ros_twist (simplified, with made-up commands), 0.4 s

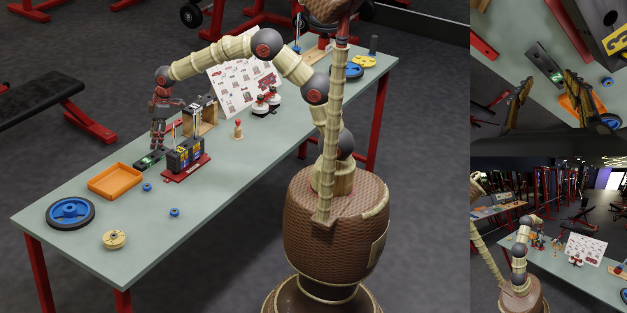R 701 210 97, 17 12 -98, -74 67 -5, 72. Base. Camera -687 1802 1463, 44 -69 -57, -84 -54 1

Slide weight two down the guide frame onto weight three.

twist: {linear: {x: 0.016, y: 0.002, z: -0.058}, angular: {x: -0.13, y: -0.04, z: 1.17}}
gripper: {position: 0.075}
cmd_vel: {linear: {x: 0.000, y: 0.000}, angular: {z: 0.000}}
